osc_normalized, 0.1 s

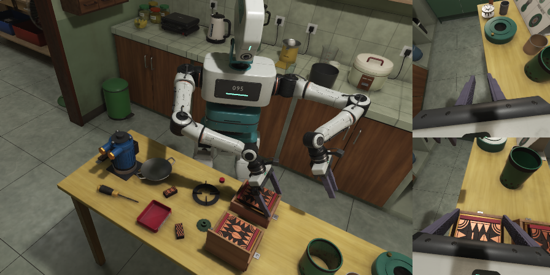R 499 193 88, 25 51 -82, 90 -44 0, 128. L 466 431 156, 25 52 -82, 90 -44 0, 36. Base. Camera 1266 -99 1056, -76 -1 -65, -8 99 7

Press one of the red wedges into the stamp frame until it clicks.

[0.000, 0.000, 0.000, 0.000, 0.000, 0.000, -1.00, 0.000, 0.000, 0.000, 0.000, 0.000, 0.000, 0.44, 0.000, 0.000, 0.000]
